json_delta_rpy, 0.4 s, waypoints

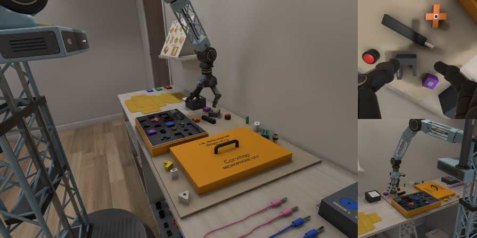R 734 332 853, -2 0 -100, -72 69 1, 64, tips 0 -45 176, 30 125 157, 0 42 178, -30 123 159. Base. Camera 353 -745 1242, 17 91 -39, 97 -22 -9

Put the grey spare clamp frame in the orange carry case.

{"arm": {"position": {"x": 43.5, "y": 4.9, "z": -28.0}, "rotation": {"roll": 0.3, "pitch": -0.6, "yaw": 3.0}, "grip": 0.43, "thumb": {"thumb_x": 0.0, "thumb_y": -0.8, "thumb_z": 0.0}, "index": {"index_x": 0.0, "index_y": 0.0, "index_z": 0.2}, "middle": {"middle_x": 0.0, "middle_y": 1.5, "middle_z": 0.0}, "ring": {"ring_x": 0.0, "ring_y": 2.5, "ring_z": -2.4}}, "base": {"forward": 0.1, "left": 0.0, "turn_left": 0.0}}
